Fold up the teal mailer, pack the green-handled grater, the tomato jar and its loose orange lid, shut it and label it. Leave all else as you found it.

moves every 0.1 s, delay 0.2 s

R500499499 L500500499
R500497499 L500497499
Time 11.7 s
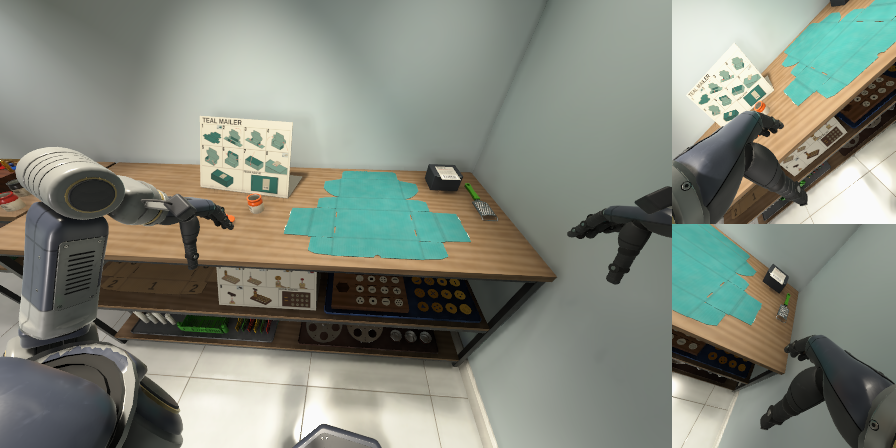C541 R627584323500600500521500598096t515488623i521606624m504606625r487607622l472604602e629578235 L435587332500600500479500402096t515512623i521394624m504394625r487393622l472396602e392598278 E513541

R499490499e500491501 L499490499e500490501
R499481499e500482501 L499481499e500482500
R500475499e500477501 L500476499e500477501
R500475499e500476502 L500475499e500476503
R499477499e500478501 L500477499e500478502
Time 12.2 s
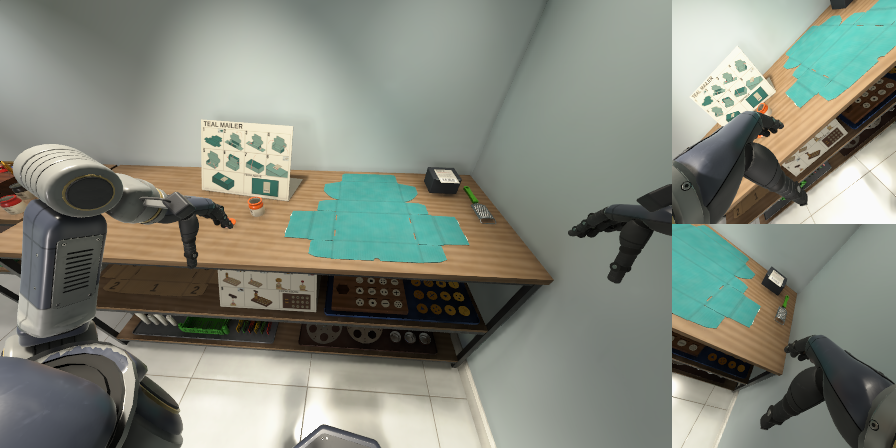C541 R627583323500600500521500598096t515488623i521606624m504606625r487607622l472604602e629579235 L435587332500600500479500402096t515512623i521394624m504394625r487393622l472396602e392599279 E513541

R499481499e500481500 L500481499e500481499
R500487499e499486499 L500488499e501487496
L499495499e501495497
hold
hold
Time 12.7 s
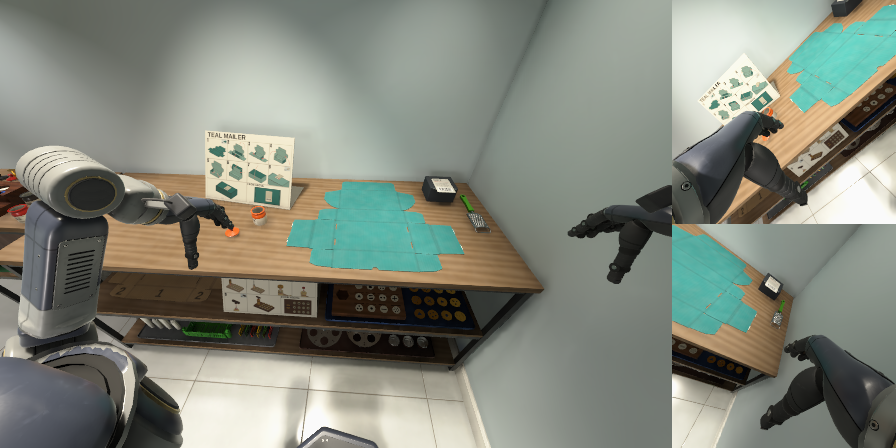C540 R627584323500600500521500598096t515488623i521606624m504606625r487607622l472604602e629579235 L435588332500600500479500402096t515512623i521394624m504394625r487393622l472396602e392598278 E513541

hold
hold
hold
R500498503501500500500
R502496511503500500500e498504511
R503494520505501499500e496508519
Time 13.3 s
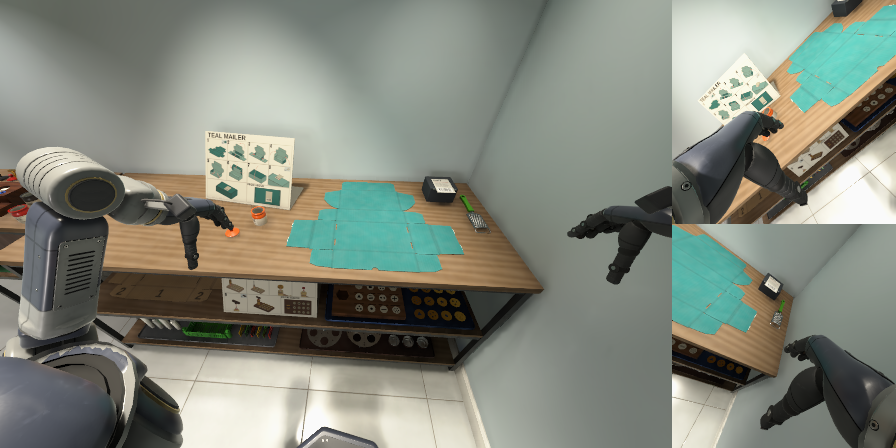C541 R627584323500600500521500598096t515488623i521606624m504606625r487607622l472604602e629578235 L435587332500600500479500402096t515512623i521394624m504394625r487393622l472396602e392598278 E513541

R504494528506502499500e493511527 L500500499
R505496534507502500500e490513533
R504499540507502501500e485516538
R502505543506502501500e480517542
R499513545504503501500e475518543
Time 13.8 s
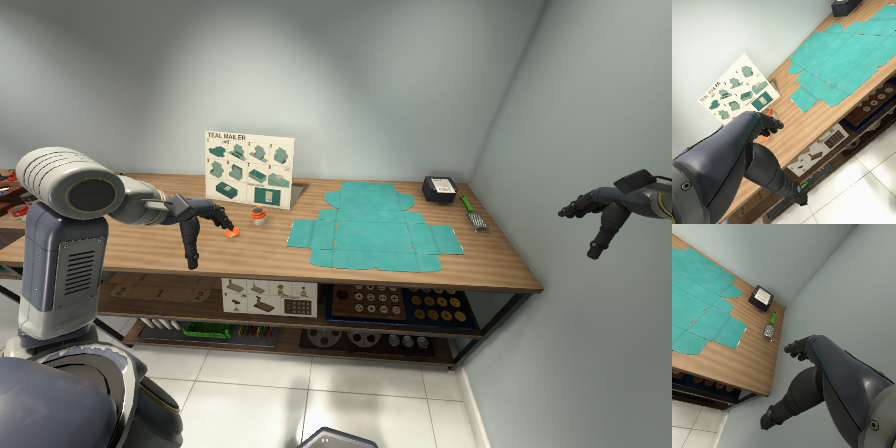C541 R629582338500599510524490597096t515488623i521606624m504606625r487607622l472604602e626582246 L435587332500600500479500402096t515512623i521394624m504394625r487393622l472396602e392598278 E513541

R494523545502503501500e471519542
R488534544499502502500e466520540
R482543540496501502500e463519537
R476549535494500501500e461519532
R472552528492498499500e461517527
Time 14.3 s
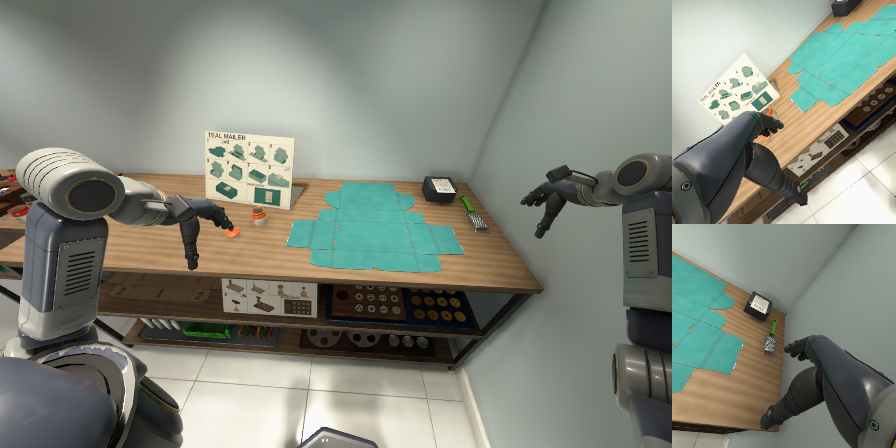C541 R626594363496599513528489595096t515488623i521606624m504606625r487607622l472604602e612592269 L435588331500600500479500402096t515512623i521394624m504394625r487393622l472396602e392598278 E513541

R470552521491497499500e463515521
R470549515492497499500e467513516
R472542509493497498500e472511511
R478532504494497498500e479507508
R486520501496498499500e487504505
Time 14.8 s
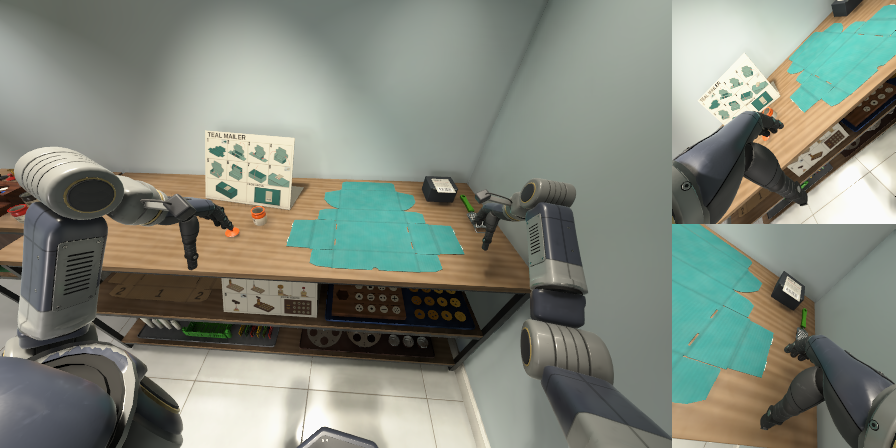C541 R610622375497600497524504597096t515488623i521606624m504606625r487607622l472604602e592601282 L435587331500600500479500402096t515512623i521394624m504394625r487393622l472396602e392598278 E513541

R493509500
R498502499500500500500
hold
hold
hold
hold
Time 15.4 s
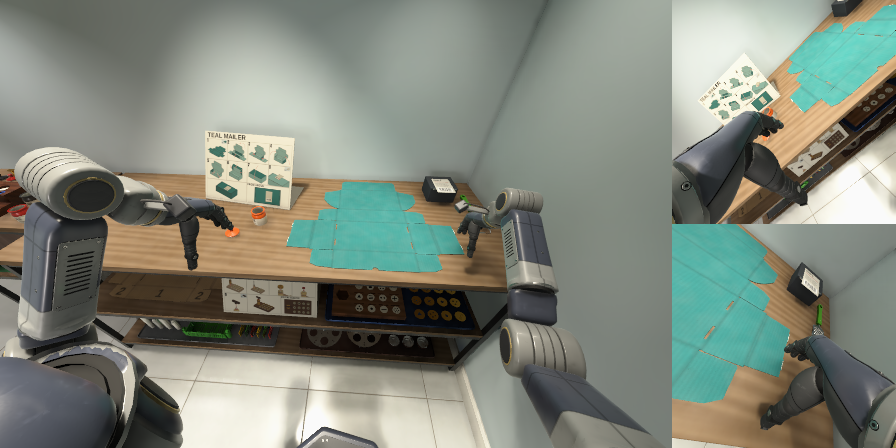C541 R605630376498600491522509597096t515488623i521606624m504606625r487607622l472604602e585604284 L435587331500600500479500402096t515512623i521394624m504394625r487393622l472396602e392598278 E513541

hold
R501498498
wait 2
R500499499
hold
B501499501
B508494508
B519486521
B531478534
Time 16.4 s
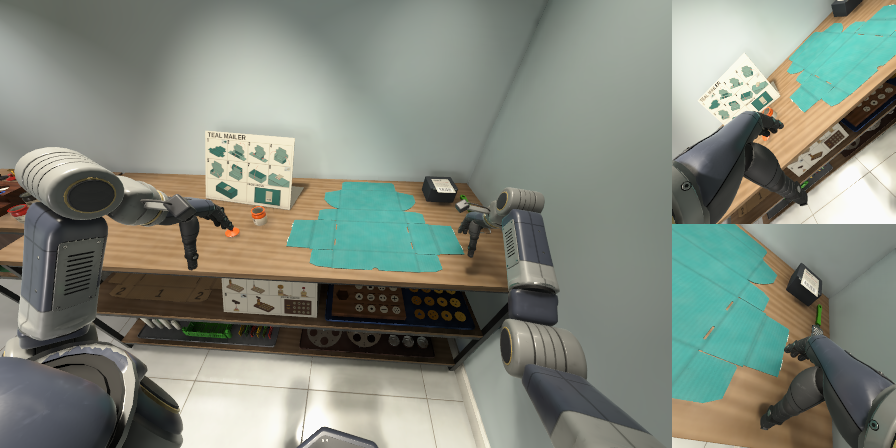C541 R605630376498600492522509597096t515488623i521606624m504606625r487607622l472604602e586604284 L435587331500600500479500402096t515512623i521394624m504394625r487393622l472396602e392598278 E513541

B538473540
B539472539
B531477533
B519486521
hold
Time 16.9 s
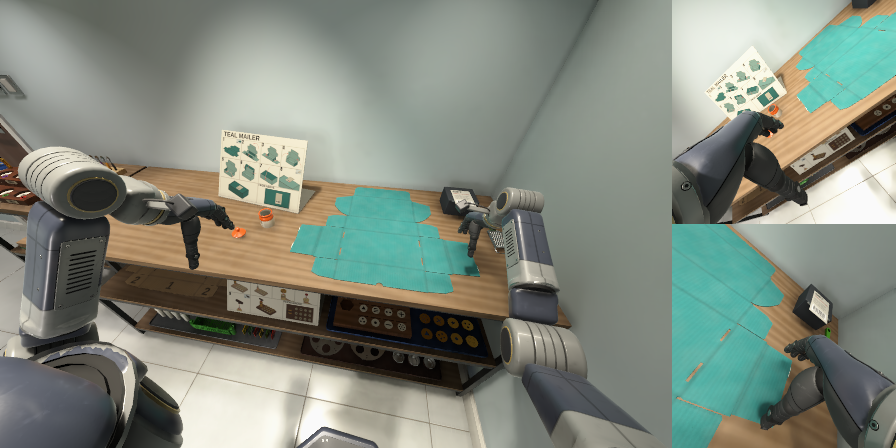C541 R605630376498600491522509597096t515488623i521606624m504606625r487607622l472604602e585603284 L435588332500600500478499402096t515512623i521394624m504394625r487393622l472396602e392598278 E513541

hold
hold
hold
hold
hold
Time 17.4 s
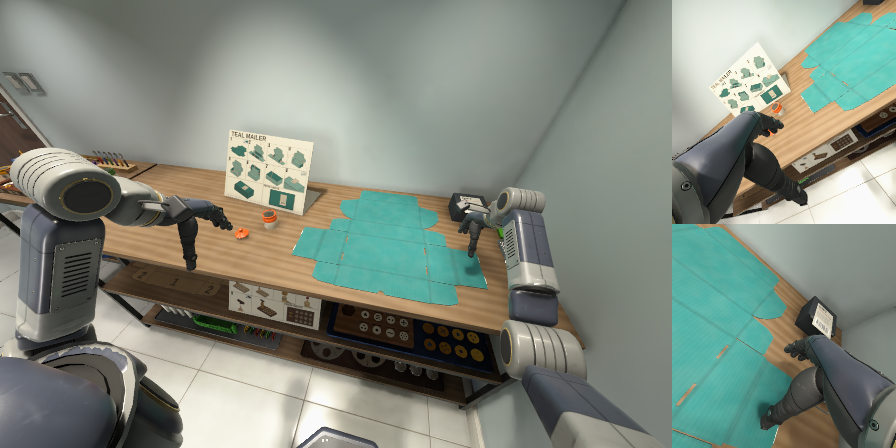C540 R605629376498600492522508597096t515488623i521606624m504606625r487607622l472604602e586604284 L435587331500600500479500402096t515512623i521394624m504394625r487393622l472396602e393598278 E513541

hold
hold
hold
hold
E495502
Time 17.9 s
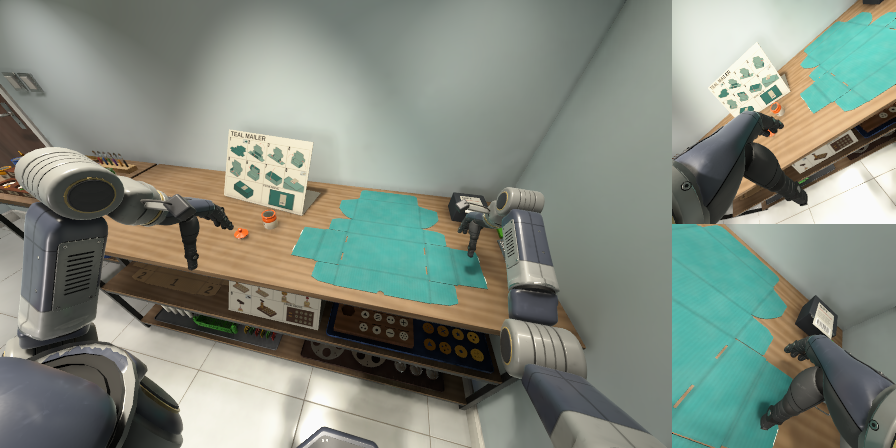C541 R605630376498600492522509597096t515488623i521606624m504606625r487607622l472604602e585604284 L435587331500600500479500402096t515512623i521394624m504394625r487393622l472396602e392598278 E513541

E478507
E457513
E447516
E458513
hold
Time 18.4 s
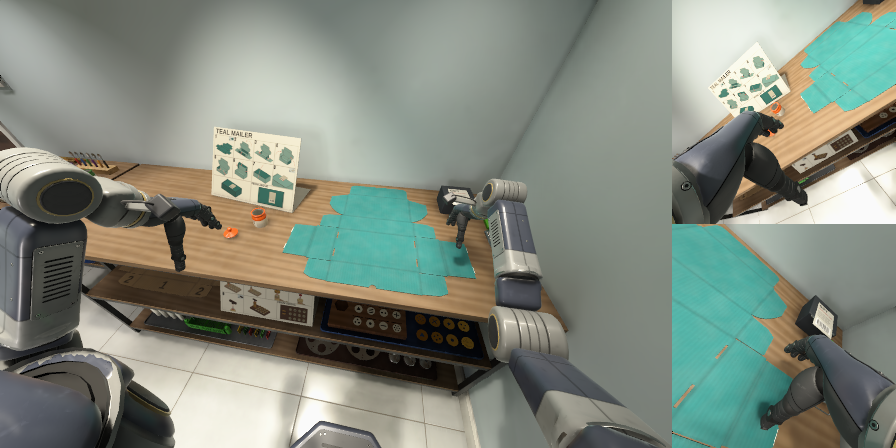C542 R593629384499600491514509599096t515488623i521606624m504606625r487607622l472604602e581603290 L427587326500600500486500401096t515512623i521394624m504394625r487393622l472396602e389597269 E508542

hold
hold
hold
hold
hold
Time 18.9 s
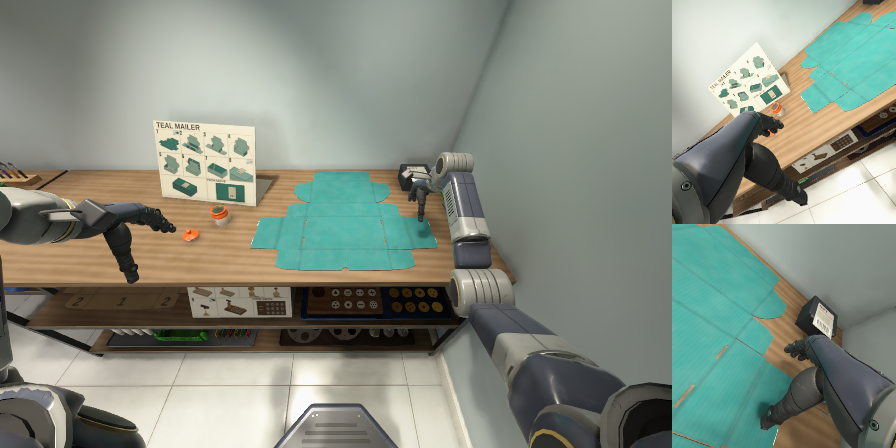C545 R569628396500600491500509600096t515488623i521606624m504606625r487607622l472604602e571602302 L413586314500600500501500400096t515512623i521394624m504394625r487393622l472396602e384596253 E500545

hold
L500500499
L498503498500499501500
L495508497e499503488
L493513496501498502500e498504478
L491518495501497502500e500506474
L489522493501497502500e503509469
L489525491501497502500e504509464
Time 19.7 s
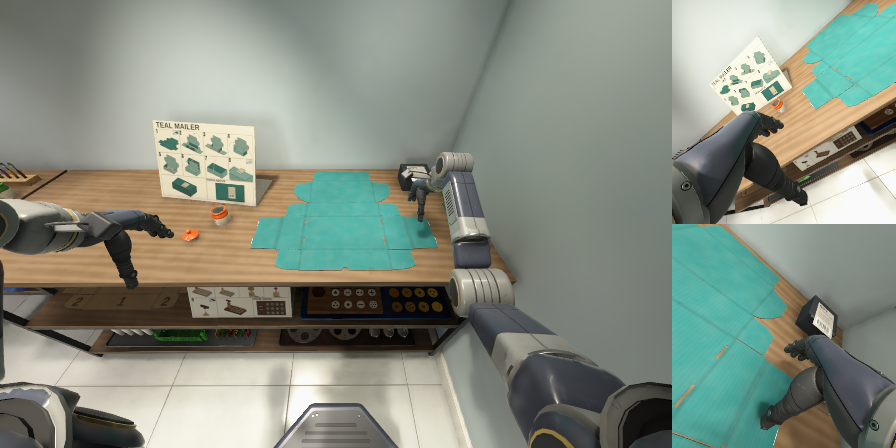C545 R569628396500600491500509600096t515488623i521606624m504606625r487607622l472604602e571602302 L411590313498600500503500400096t515512623i521394624m504394625r487393622l472396602e383598247 E500545

L490528489501497502500e507509460
L493529488502497501500e511510457
L496529487503498500500e515510456
L499528486504498500500e520511457
L503526487505499500500e523511460
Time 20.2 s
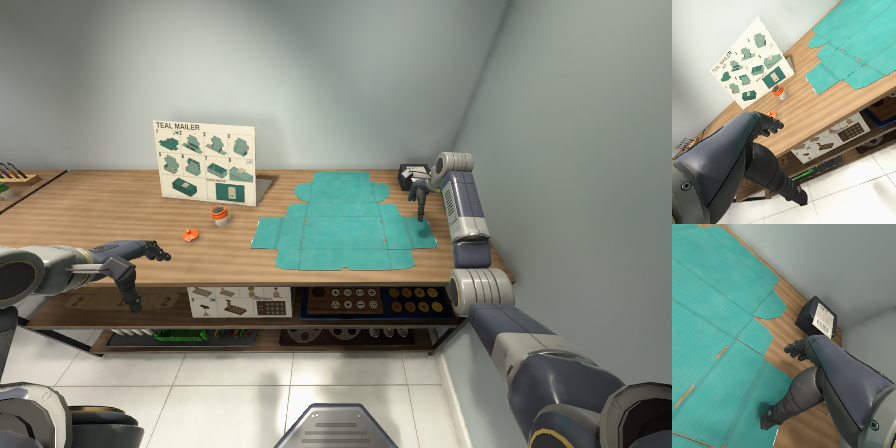C545 R569628396500600491500509600096t515488623i521606624m504606625r487607622l472604602e571602302 L405606309495600502509503400096t515512623i521394624m504394625r487393622l472396602e387603227 E500545

L507522488506499499500e526511463
L510517490507499498500e527510467
L512512493508500497500e527509472
L513508495508500497500e526508477
L513505497508499498500e525507482
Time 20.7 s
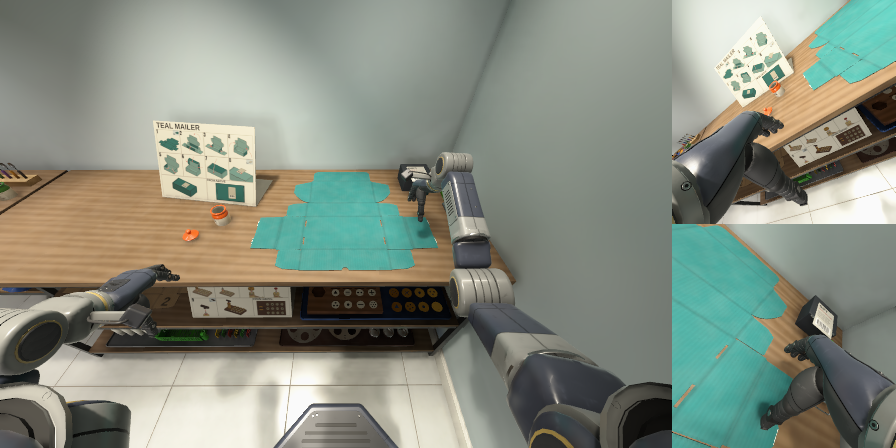C545 R569628396500600491500509600096t515488623i521606624m504606625r487607622l472604602e571602302 L408618303497599513511513402096t515512623i521394624m504394625r487393622l472396602e401609205 E500545

L511502498508499498500e522506486
L509499499507500499500e517505490
L507498499505500499500e512504494
L504498499e507502498
Le502502500
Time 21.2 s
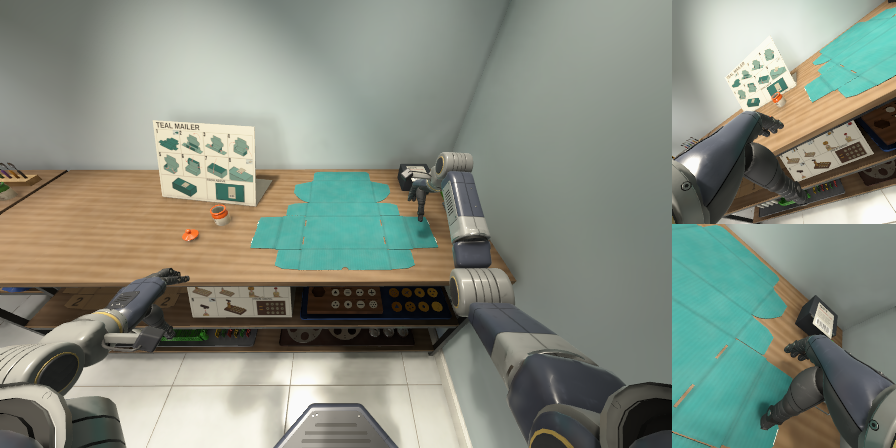C545 R569628396500600491500509600096t515488623i521606624m504606625r487607622l472604602e571602302 L415619303500596528512528405096t515512623i521394624m504394625r487393622l472396602e415613194 E500545

L501500499
hold
L500500499501500500500
hold
Le505508506
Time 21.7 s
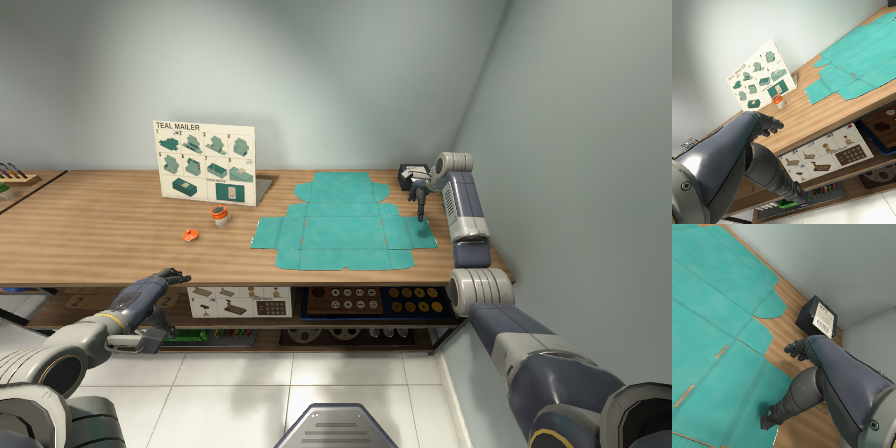C545 R569628396500600491500509600096t515488623i521606624m504606625r487607622l472604602e571602302 L415620303500596528513528405096t515512623i521394624m504394625r487393622l472396602e416613194 E500545

L500499499e514519514
Le521526519
Le523526522
Le524524524
Le524521525
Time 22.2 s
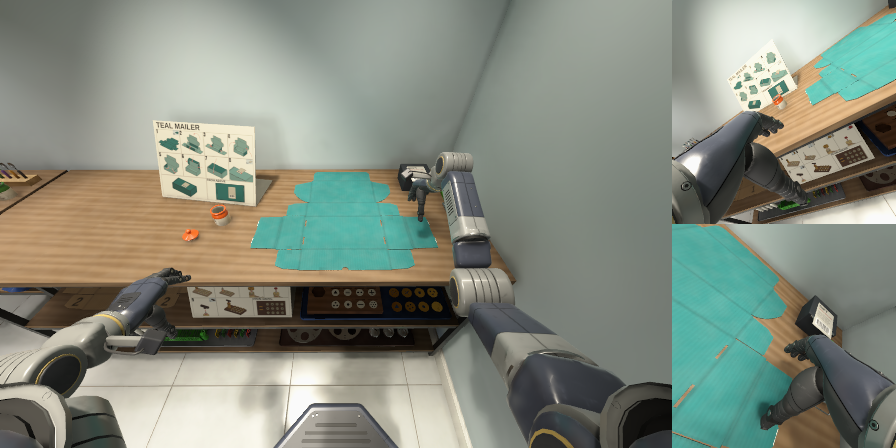C545 R569628396500600491500509600096t515488623i521606624m504606625r487607622l472604602e571602302 L415619304501596529513529405096t515512623i521394624m504394625r487393622l472396602e422620199 E500545

Le524519527
Le524518528
Le524515529
Le523513530
Le520510527
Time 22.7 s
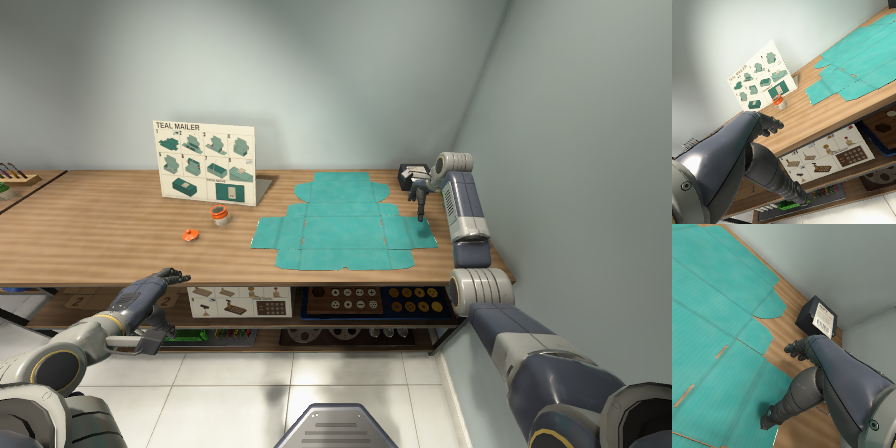C545 R569628396500600491500509600096t515488623i521606624m504606625r487607622l472604602e571602302 L415619303501596529513529405096t515512623i521394624m504394625r487393622l472396602e436632212 E500545

hold
hold
hold
L500500499
L502502501500500498500
